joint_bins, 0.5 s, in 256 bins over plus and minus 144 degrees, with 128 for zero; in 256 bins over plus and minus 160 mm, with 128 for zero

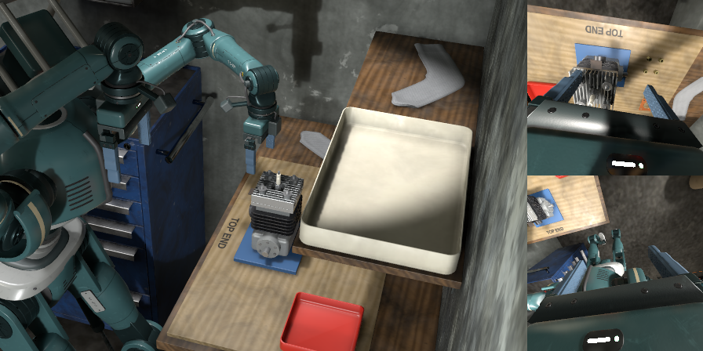R joints 164 32 -117 89 -31 110 -128, 310 -166 527, 0 0 -100, 0 -100 0, 110. L joints 119 64 -108 111 -76 93 39, 414 299 243, 1 0 -100, 11 99 0, 110. Torso joints 421. Base. Camera 799 -1071 1240, -21 77 -60, 96 29 3

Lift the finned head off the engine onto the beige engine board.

128 128 128 128 128 128 128 255 127 117 127 118 130 126 132 254 128 128 128 128
